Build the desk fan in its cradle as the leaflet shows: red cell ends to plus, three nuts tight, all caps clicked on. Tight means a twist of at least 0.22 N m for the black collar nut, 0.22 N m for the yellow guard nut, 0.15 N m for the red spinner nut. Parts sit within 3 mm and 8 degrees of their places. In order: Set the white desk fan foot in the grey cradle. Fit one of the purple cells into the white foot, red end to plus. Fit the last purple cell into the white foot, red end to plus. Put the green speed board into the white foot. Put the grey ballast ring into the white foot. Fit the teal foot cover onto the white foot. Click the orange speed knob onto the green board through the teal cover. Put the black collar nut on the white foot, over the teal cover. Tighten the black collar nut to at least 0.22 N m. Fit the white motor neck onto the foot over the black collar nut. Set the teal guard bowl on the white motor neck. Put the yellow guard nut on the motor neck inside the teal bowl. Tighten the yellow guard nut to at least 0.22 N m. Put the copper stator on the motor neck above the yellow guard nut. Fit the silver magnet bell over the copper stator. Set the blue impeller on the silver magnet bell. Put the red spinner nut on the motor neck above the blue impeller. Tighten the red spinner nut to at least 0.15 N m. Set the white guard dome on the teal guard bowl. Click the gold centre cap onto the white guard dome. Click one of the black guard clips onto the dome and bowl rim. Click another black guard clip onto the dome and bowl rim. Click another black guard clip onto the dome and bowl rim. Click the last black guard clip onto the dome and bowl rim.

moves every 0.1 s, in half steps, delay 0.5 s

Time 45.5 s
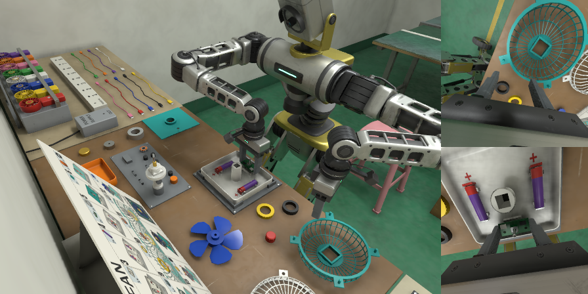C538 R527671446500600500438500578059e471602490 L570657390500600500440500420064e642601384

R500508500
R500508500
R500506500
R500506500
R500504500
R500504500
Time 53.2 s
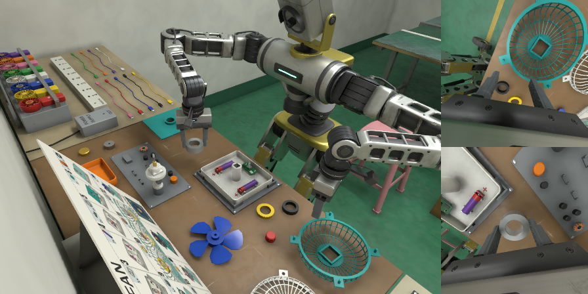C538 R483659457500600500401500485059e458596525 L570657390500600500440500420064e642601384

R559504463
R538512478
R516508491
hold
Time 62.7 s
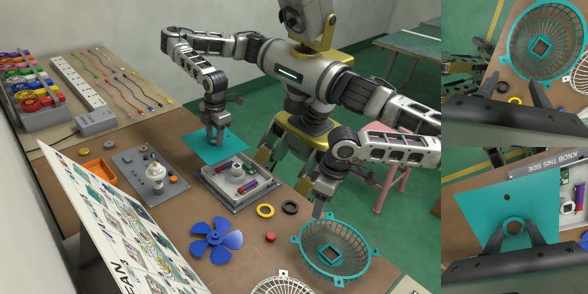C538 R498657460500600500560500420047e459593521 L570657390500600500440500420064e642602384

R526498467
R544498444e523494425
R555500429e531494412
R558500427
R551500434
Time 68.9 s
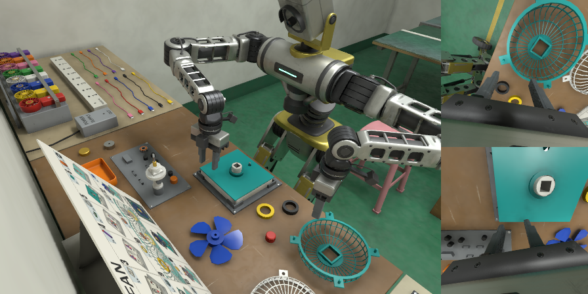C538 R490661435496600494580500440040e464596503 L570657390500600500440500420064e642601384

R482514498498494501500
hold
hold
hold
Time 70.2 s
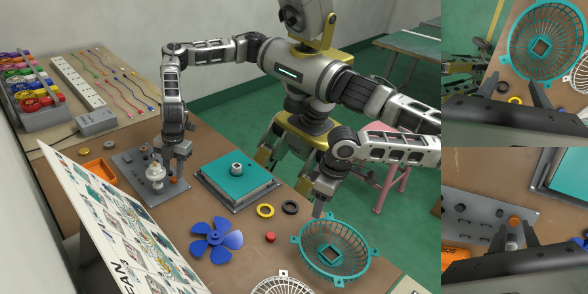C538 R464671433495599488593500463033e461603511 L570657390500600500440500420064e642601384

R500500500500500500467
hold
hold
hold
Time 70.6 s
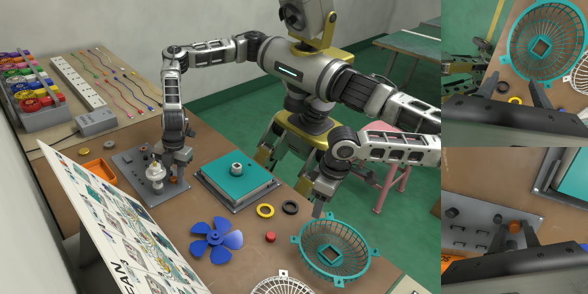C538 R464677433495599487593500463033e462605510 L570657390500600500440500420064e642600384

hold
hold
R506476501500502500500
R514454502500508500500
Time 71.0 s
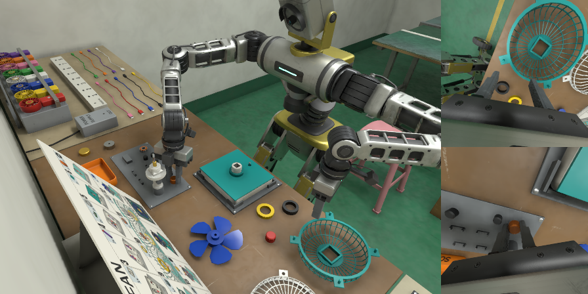C538 R464677433495599487593500463022e461605510 L570657390500600500440500420064e642600384

R545446508500530500500
R579454515500550500500
R602460519500562500500
R610466520502568499500
R617470523502572499500
R619470523500576500500
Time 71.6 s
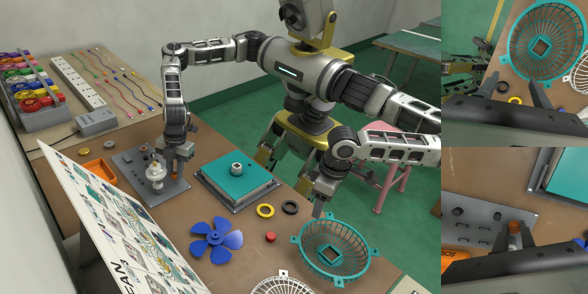C538 R466672433495599487592500461022e461603511 L570657390500600500440500420064e642600384

R615472524500572500500
R608478521502568499500
R605494521500568497500
R602508519499564498500e541498440
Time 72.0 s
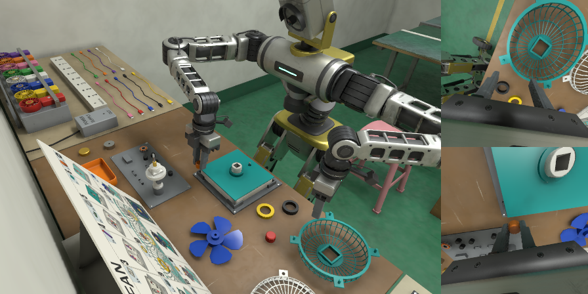C538 R488662438489599491563500422022e462597508 L570657390500600500440500420064e642600384

R571526514500544500500
R536538506500522500500
R511530502
R503510500499502498500
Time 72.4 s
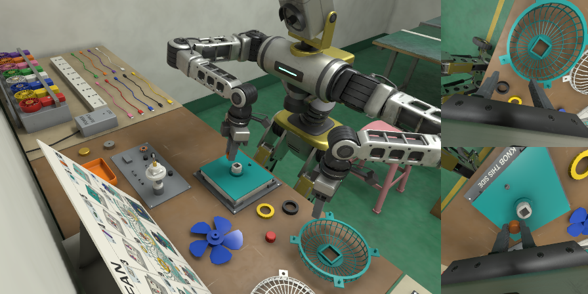C538 R512657443486599498517500401022e468594496 L570657390500600500440500420064e642600384

R500500500
hold
hold
R503502500
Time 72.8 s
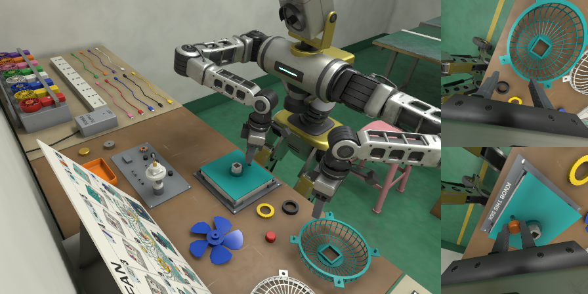C538 R525662445486599502490500400022e475596486 L570657390500600500440500420064e642600384

R504504502
R507506503
R505506504
R504508502
R500510500
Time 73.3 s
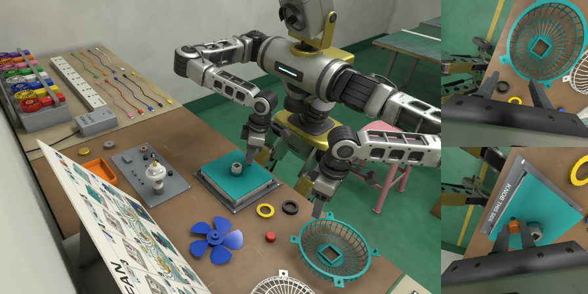C538 R525663445487599501489500401022e475597486 L570657390500600500440500420064e642600384

R499512498
R500510500
R500508500
R500506500
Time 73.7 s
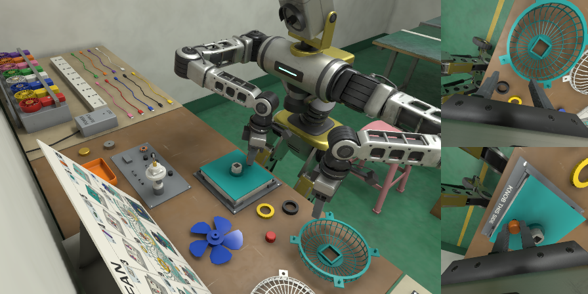C538 R526664446487599501489500401022e475597485 L570657390500600500440500420064e642600384

R500506500
R500506500
R500506500
R500508500
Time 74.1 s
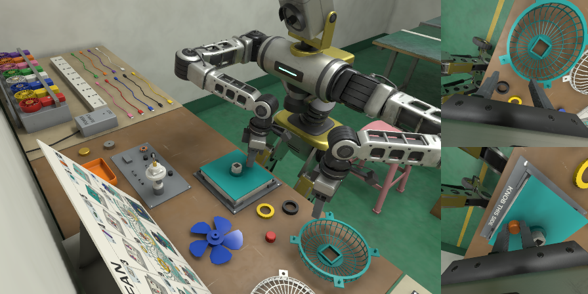C538 R526666446487599501489500401022e475598485 L570657390500600500440500420064e642600384

R500500500
hold
hold
hold
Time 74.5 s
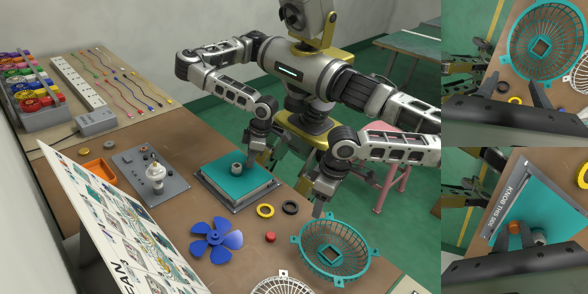C538 R526668446487599501489500401022e475599485 L570657390500600500440500420064e642600384

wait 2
R500500500500500500514
R500496500500500500509
R500478500
R494456499500502500500 L498502501
R471444491500510500500 L491508511
R443444482500518497500 L480516527
R414450472499526496500 L464528545
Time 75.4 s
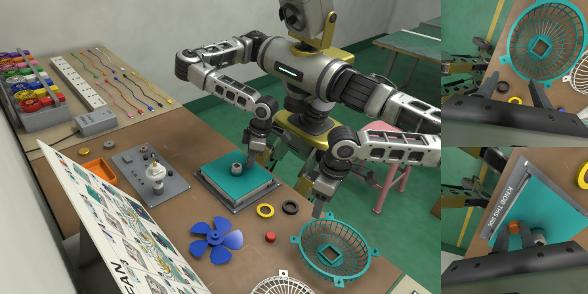C538 R526668446487599501489500401022e475599485 L570657390500600500440500420064e642600384

R398454467498532494517 L454538560
R390456465498534494500 L453540562
R389458464498534494500 L458536554
R389458464499536496500 L469530539e433486481
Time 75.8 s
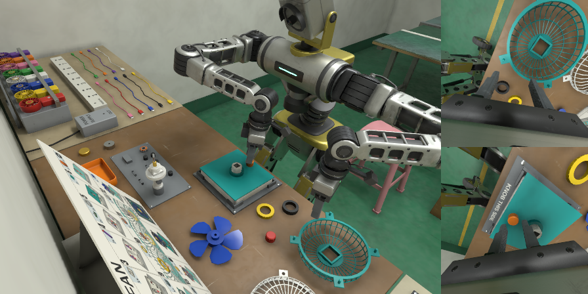C538 R524660445487599502486500401031e474595487 L569657391500600500440500420064e641600383

R390458462498536497500 L482524523
R401462467496532498500 L491514509
R414468472496526498500 L498506501
R431476478498520497500
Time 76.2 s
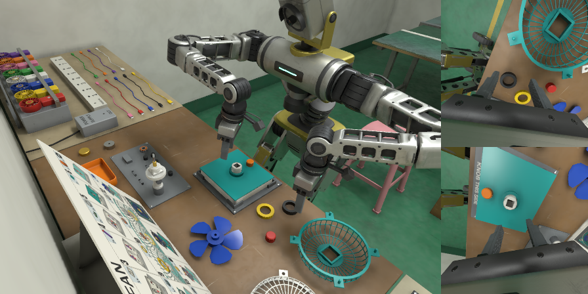C538 R504650438492600503465500406048e468591496 L560664402500600500440500420064e626594376

R446480482499516498500
R450484481497516500500
R447486481497518500500
R442492480497518500500
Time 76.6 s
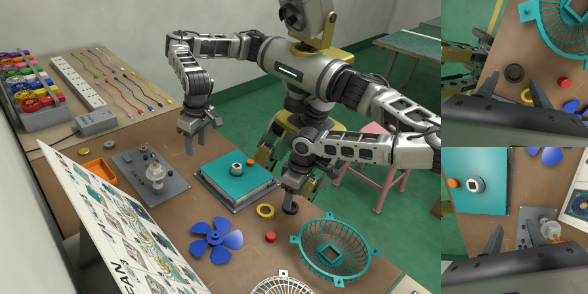C538 R481641431496600503443501418048e467589499 L556670408500600500440500420064e615593374

R443500482497518500500
R452514485497514500500
R466522487498510501500
R483516493
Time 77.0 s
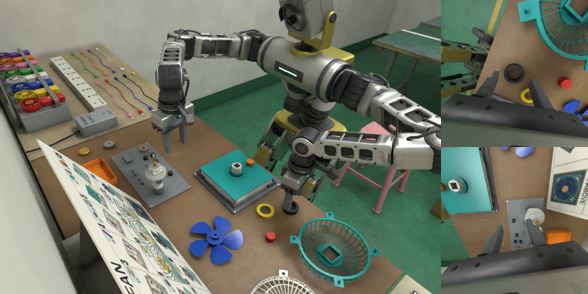C538 R468636426499600502432501427048e468588497 L556670408500600500440500420064e616593374

R495506496500502500500
R498500501
hold
L500502500
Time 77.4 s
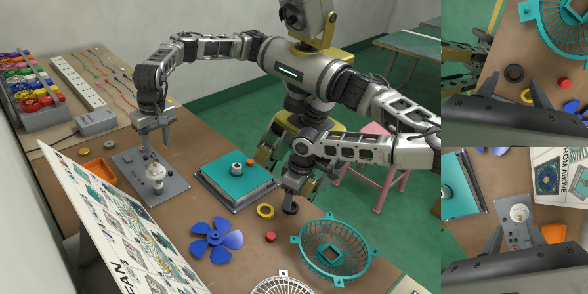C538 R457635423500600501424501435048e471589492 L556670407500600500440500420064e616593374

L498516501
L500532503
L498540501e488524496
L500538500e493528497
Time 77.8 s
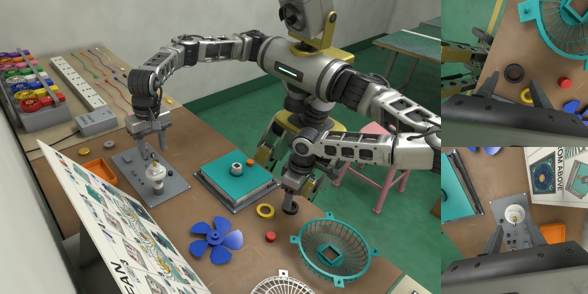C538 R454638422500600501422501438048e472590491 L556670407500600500440500420064e616593374

L500522500
L500506500
L500500500
L500500500500500500460
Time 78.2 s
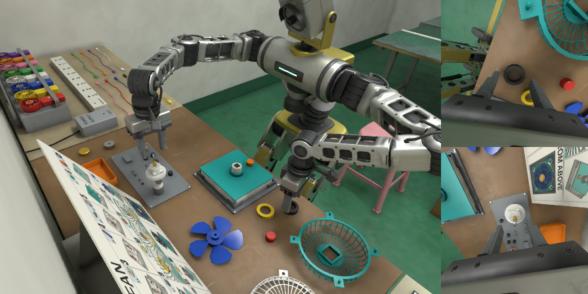C538 R454638422500600501422500438048e472590491 L555673408500600500440500420064e614594373

L500500500500500500460
L500500500500500500460
L500500500500500500490
L500500500500500500490
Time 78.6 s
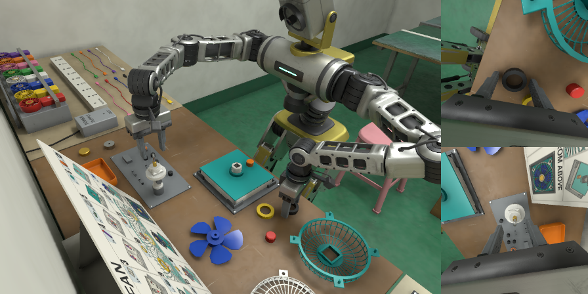C538 R454638422500600501422500438048e472590491 L555678408500600500440500420064e613598373

L500500500500500500490
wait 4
L495482506500488500500
L485464513500474500500
L470456526500448500500
L456458538500424500500
L447460547500410500500e414472500
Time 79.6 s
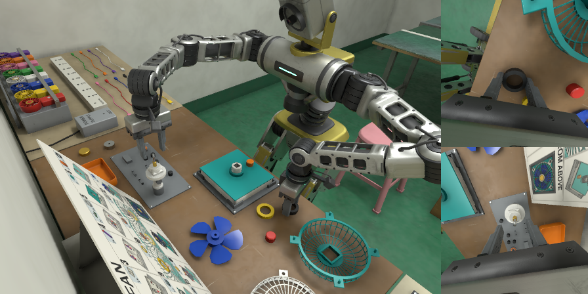C538 R454638422500600501422500438048e472590491 L555678408500600500440500420046e613598373

L443460550500402500500
L441462552500398500500
L441468552500396500500
L441472552500396500500e413478522
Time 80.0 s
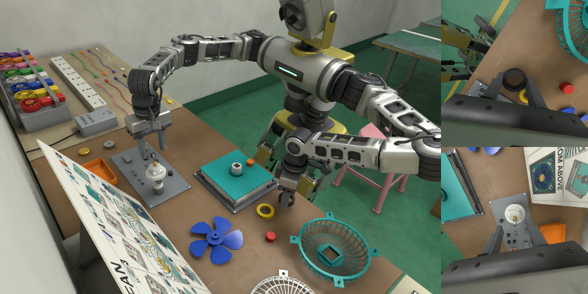C538 R454638422500600501422500438048e472590491 L551671412500600500465500406046e610596372

L442474553500396500500
L444478552501398502500
L446486548501402502500
L451494545500410500500
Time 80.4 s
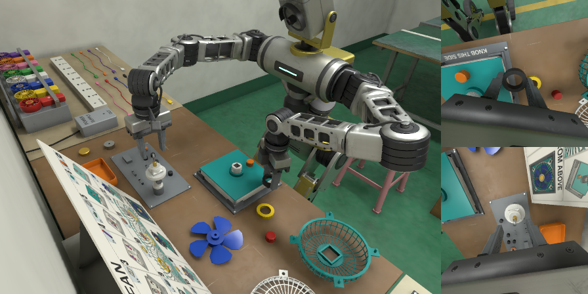C538 R454638422500600501422500438048e472590491 L539663422500600500535500406046e591591373

L454500540500420500500
L466510529500440500500
L479514519501462502500
L491510509501480502500
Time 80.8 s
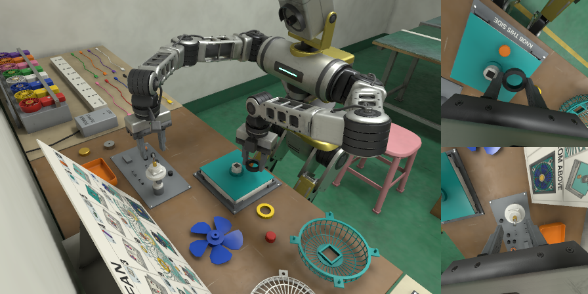C538 R454638422500600501422500438048e472590491 L526658433500600500589500455046e573587378

hold
hold
L499500498
L498502497
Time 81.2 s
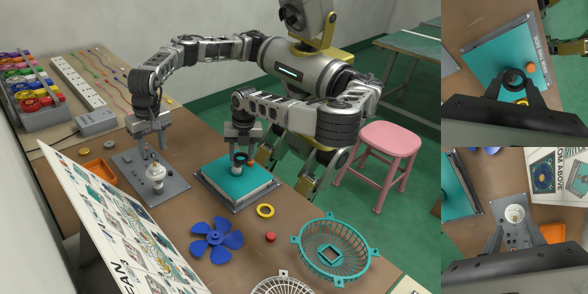C538 R454638422500600501422500438048e472590491 L518659441501600500600499505046e561586385

L497502492
L496502491
L496504491
L496504491
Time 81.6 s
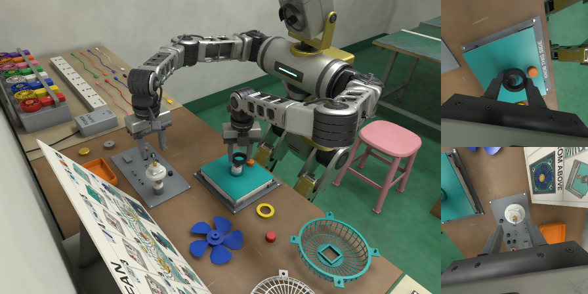C538 R454638422500600501422500438048e472590491 L517659441500600500599500511046e560587385

L496504488
L496502488
L496504491
L497506495e496494505
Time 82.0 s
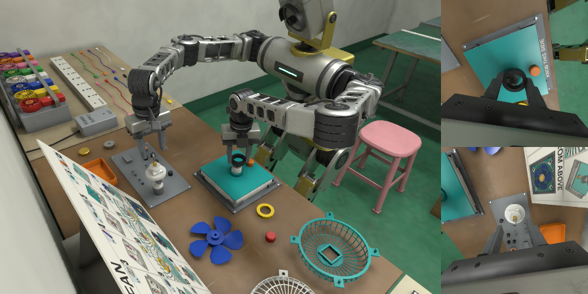C538 R454638422500600501422500438048e472590491 L517660440500600500599500511046e560587385

L499508498e497498502
L500508500
L500510500
L500510500
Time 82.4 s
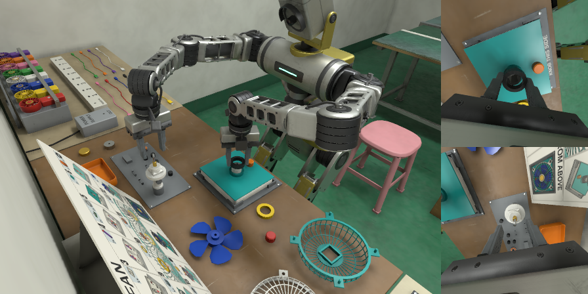C538 R454638422500600501422500438048e472590491 L516661437500600500599500511046e561588384

L500506500
L500504500
L500504500
hold
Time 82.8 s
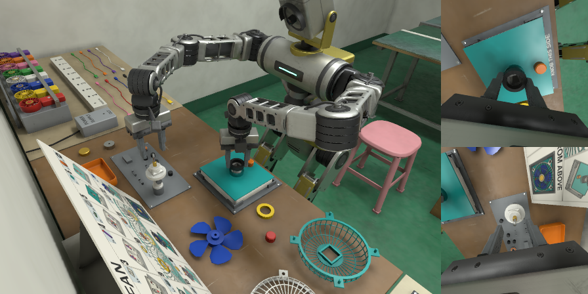C538 R454638422500600501422500438048e472590491 L516662437500600500599500511046e561588384

L500500500
hold
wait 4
L500500500500506500500
L500500500499532498500
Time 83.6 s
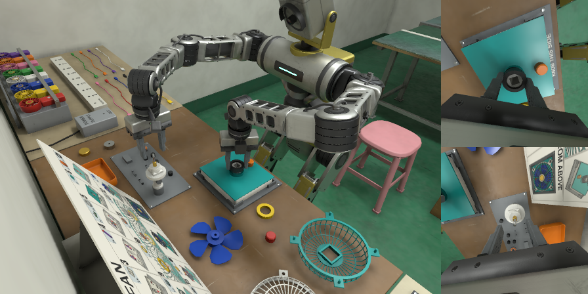C538 R454638422500600501422500438048e472590491 L516663437500600500599500511046e561589384

L500500500500562500500
L500500500500590500500
L500500500500606500500
L500500500500612500500
L500500500500612500500e500500500
L500500500500612500500
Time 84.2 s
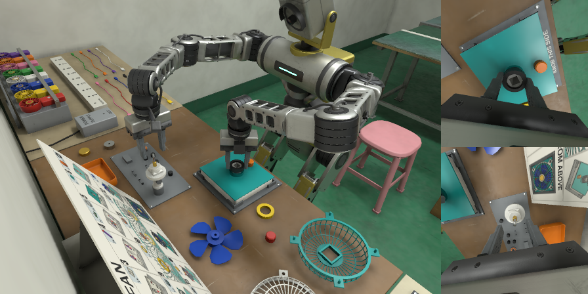C538 R454638422500600501422500438048e472590491 L515663437500600500600500495046e561589384

L500500500500614500500
L500500500500614500500
L500500500500614500500e500498500
L500500500500614500500
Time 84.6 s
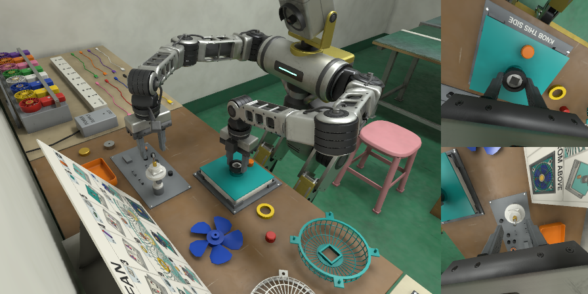C538 R454638422500600501422500438048e472590491 L515664437500600500569500427046e561591384

L500500500500612500500
L500500500500612500500
L500500500500614500500
L500500500500614500500e502498499
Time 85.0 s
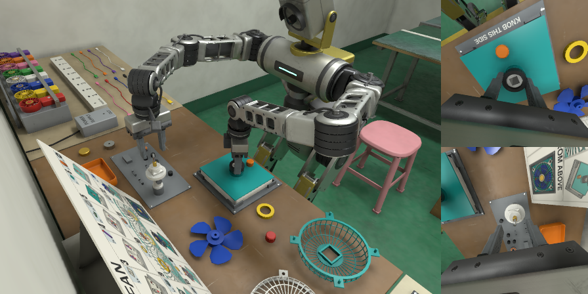C538 R454638422500600501422500438048e472590491 L515664437500600500493500400046e561591384

L500500500500614500500
L500500500500614500500
L500500500500614500500
L500500500500612500500e500498500
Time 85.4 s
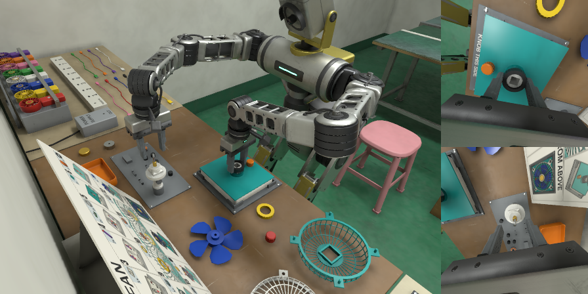C538 R454638422500600501422500438048e472590491 L515664437500600500422500438046e561592384

L500500500500612500500
L500500500500614500500
L500500500500614500500
L500500500500614500500
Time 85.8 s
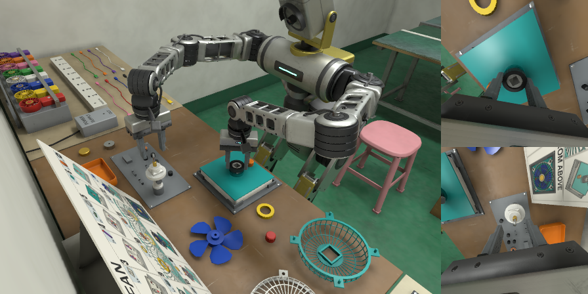C538 R454638422500600501422500438048e472590491 L516664437500600500401500517046e561592383

L500500500500612500500e500498500
L500500500500606500500
L500500500500594500500
L500500500500558500500
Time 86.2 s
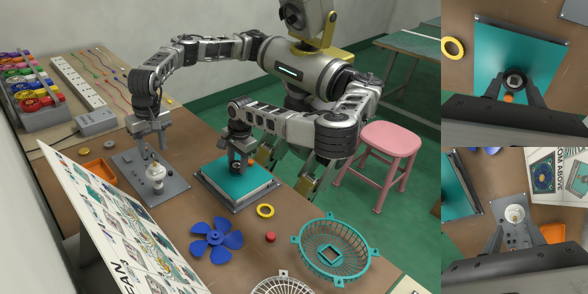C538 R454638422500600501422500438048e472590491 L516664437500600500446500584046e561592383

L500500500500522500500
hold
hold
L500500500500500500514
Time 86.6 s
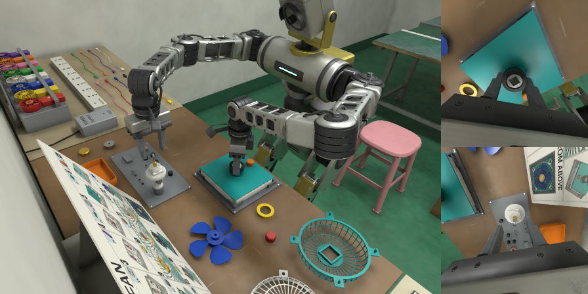C538 R454638422500600501422500438048e472590491 L516664437500600500521500598046e561593383

L500500500500494500509
L500500500500468500500
L500500500500436500500
L500500500500410500500e496494505
L500500500500396500500
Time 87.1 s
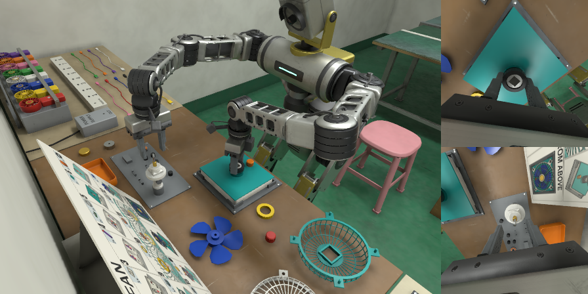C538 R454638422500600501422500438048e472590491 L516664437500600500538500592046e561593383

L500500500500388500500
L501500502500386500500
L501500502500388500500
L498500501500388500500e498494501
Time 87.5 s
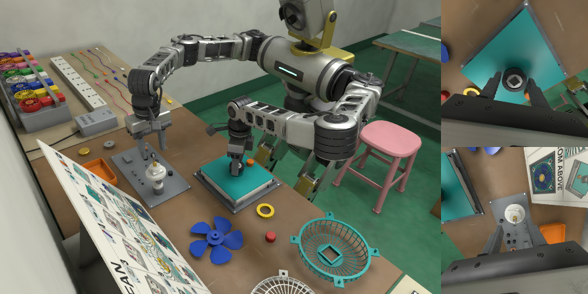C538 R454638422500600501422500438048e472590491 L516664437500600500516500599055e561593383

L500500500500386500500
L500500500500386500500
L500502500501388502500
L499500498501388502500
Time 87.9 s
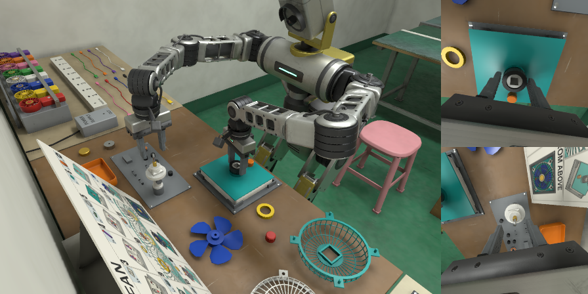C538 R454638422500600501422500438048e472590491 L516664437500600500440500580055e561592384

L500500500500386500500e500494500
L500500500500386500500
L500500500500388500500
L500500500500388500500
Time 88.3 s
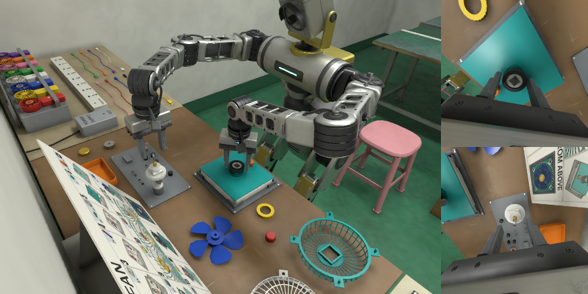C538 R454638422500600501422500438048e472590491 L516664437500600500401500510055e561592384

L500500500500386500500e496494505
L500500500500386500500
L500498500500388500500
L500498500500388500500
